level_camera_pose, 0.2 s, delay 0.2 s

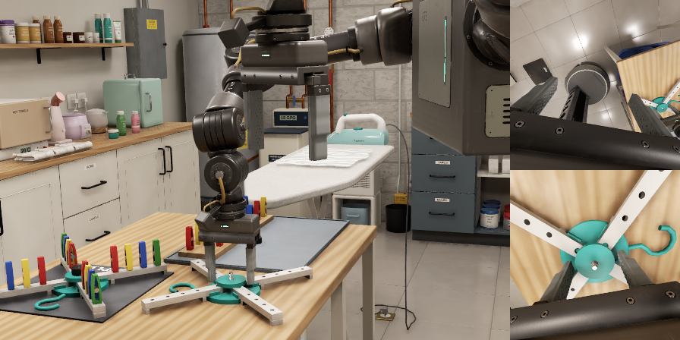R -61 433 1269, 0 100 1, -96 0 28, 68. L 32 114 812, 0 100 0, -58 0 81, 110. Base. Camera 469, -1 17 98, 100 3 0
R485608567500600501404500528068 L508528453500600500442500581110 B500500500

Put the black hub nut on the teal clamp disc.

R485604568500600500404500529068
